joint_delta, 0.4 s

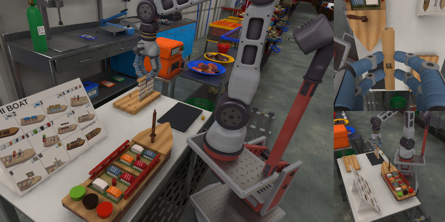R joints 52 -3 118 -1 66 8, 511 -295 1149, -1 0 -100, 51 -86 0, 14, tips 18 -15 145, 18 14 145, -18 15 144, -18 -15 145. Torso joints 413. Base. Camera 915 474 1507, -48 -71 -52, -85 51 10

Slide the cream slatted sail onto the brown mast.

R377422529505553621486t500520490i500472486m500473487r500527486 B500500500
